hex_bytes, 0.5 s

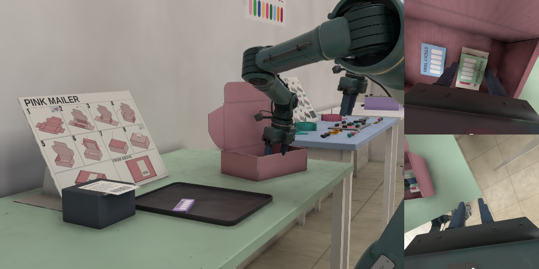R 495 143 1577, -15 98 15, 71 0 70, 30. L 235 298 1481, -14 98 16, 76 0 65, 64. Base. Camera 326, 0 14 99, 100 1 0

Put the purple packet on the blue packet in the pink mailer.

800800800800800800B9E8BE73D46F8008008007D4800800800
